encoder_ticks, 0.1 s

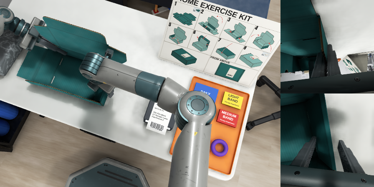R joints 77 -2 -96 84 -102 83 -76, 540 141 787, 0 0 -100, -30 -95 0, 57. L joints 60 51 -77 53 138 -78 74, 648 371 777, 0 -82 -57, 100 0 0, 3. Torso joints 672. Base. Camera 317 -93 1767, 25 9 -96, 33 -94 0
2929,2028,961,3001,887,2996,1186,57,2728,2632,1177,2654,3618,1165,2893,3,672,0,0,2048

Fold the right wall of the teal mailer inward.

2930,2020,947,2975,893,2980,1022,39,2727,2632,1178,2651,3619,1162,2887,0,672,0,0,2048
